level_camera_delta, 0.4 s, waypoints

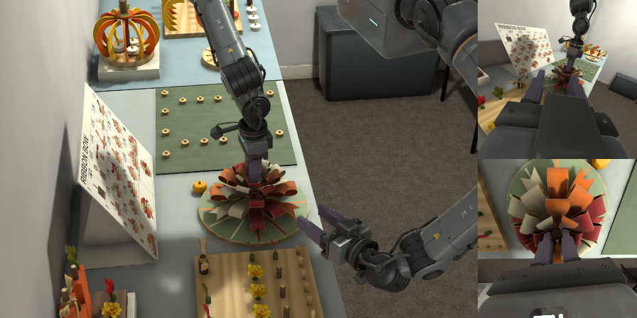R 16 1144 1460, 0 100 0, -27 0 96, 21. L 137 1034 1169, -62 1 78, 78 1 62, 49. Base. Camera 1255, -1 60 80, 100 2 0

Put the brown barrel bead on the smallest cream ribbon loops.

R500499500500501500515 L500500500500500500500 B500500500
